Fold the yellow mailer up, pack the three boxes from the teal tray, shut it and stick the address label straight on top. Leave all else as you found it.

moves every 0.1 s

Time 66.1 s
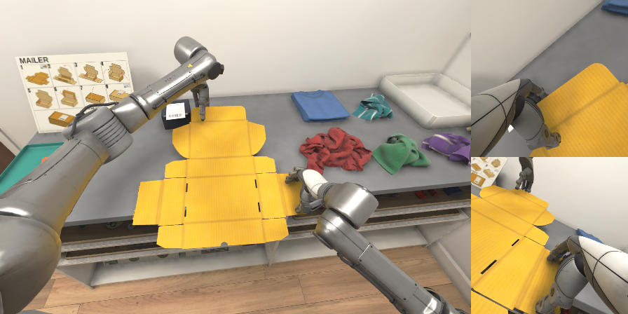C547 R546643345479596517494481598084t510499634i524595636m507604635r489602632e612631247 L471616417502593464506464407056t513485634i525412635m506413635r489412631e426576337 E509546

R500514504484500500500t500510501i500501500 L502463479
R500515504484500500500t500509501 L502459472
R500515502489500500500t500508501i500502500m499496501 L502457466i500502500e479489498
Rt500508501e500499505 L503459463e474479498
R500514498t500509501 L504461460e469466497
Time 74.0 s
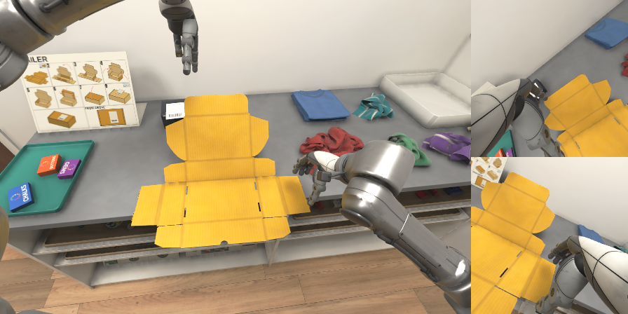C547 R546619335479598500494499600083t510499634i523604635m506591633r488596631e617619264 L473559382503593463508463408073t509510633i517388634m506453580r489457571e402529329 E509546

Rt499491499i493508499m500452460r500445465
Rt499493499i494506499m501467454r501455448
Rm501486471r502480455
Rr501496476
Rm500498493r500500491
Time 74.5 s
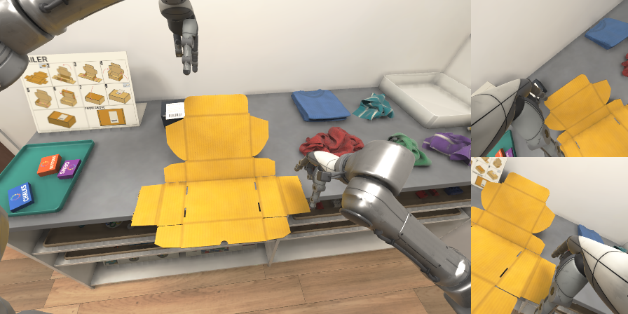C547 R546619335479598500494499600073t509490633i516612634m506547585r489543574e617619264 L473559382503593463508463408073t509510633i517388634m506453580r489457571e402529329 E509546

hold
hold
B499500501
B492497509
B479492524
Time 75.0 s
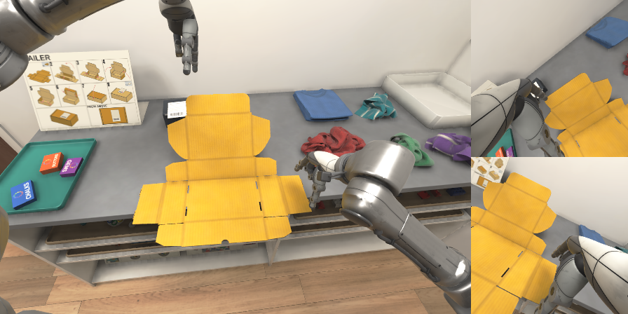C547 R546619334479598500494499600073t509490633i516612634m506547580r489544572e617619262 L473560381503593462508462408073t509510633i517388634m506453580r489457571e402529330 E509546

L499497496 B464487541
B453483553
B448480559
B448480558
B453482552
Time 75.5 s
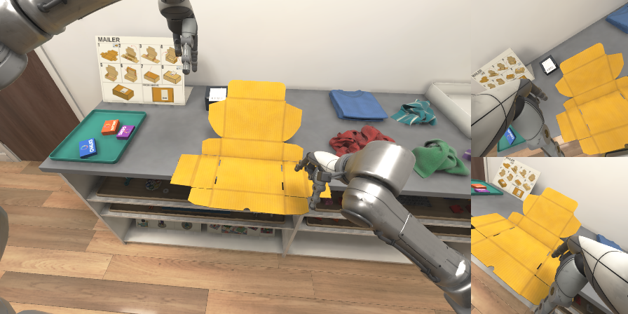C547 R547619335479598500494498600073t509490633i516612634m506547580r489544572e618619265 L473559382503593463508463407073t509510633i517388634m506453580r489457571e404529335 E509546

B464487541
B479492525
L500501502
R500501502
hold
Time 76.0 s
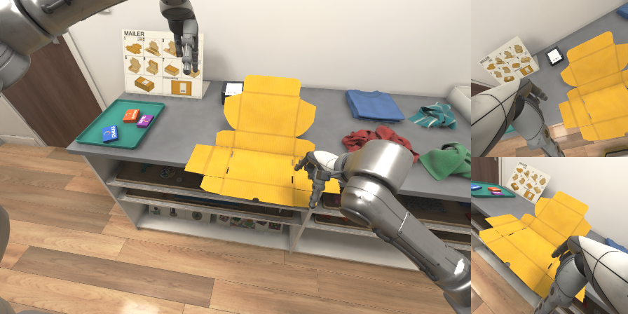C547 R546619335479598500494499600073t509490633i516612634m506547580r489544572e617619264 L473560382503593462508462408073t509510633i517388634m506453580r489457571e402530329 E509546

hold
hold
hold
hold
hold
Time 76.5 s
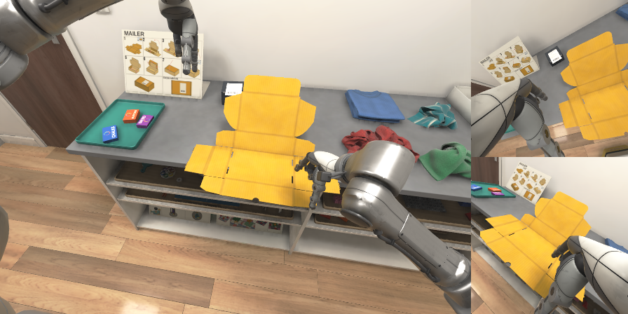C547 R546619335479598500494499600073t509490633i516612634m506547580r489544572e617619264 L473559382503593463508463408073t509510633i517388634m506453580r489457571e402529329 E509546

L500499499
hold
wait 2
R500499499
hold
hold
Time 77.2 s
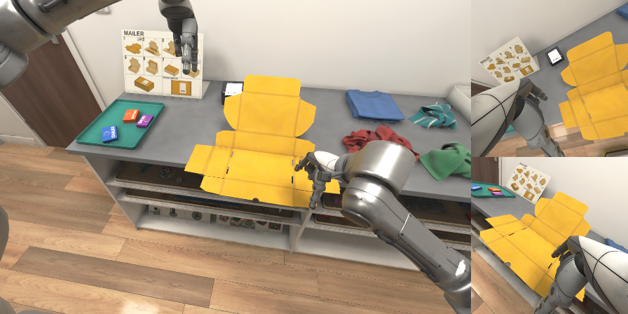C547 R546619335479598500494499600073t509490633i516612634m506547580r489544572e617619264 L473559382503593463508463408073t509510633i517388634m506453580r489457571e402529329 E509546

hold
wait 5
R500500504501501499500t500501501i500499501 L506508498502508499500t500498501i500502501
R500501508502502497500t500503501 L512516497504516498500i500503501
R499501511502502496500t500505501i500497501 L514520497505519497500
R499500511502502497500t500502500i500497501 L514520497505519497500t500498500i499502500
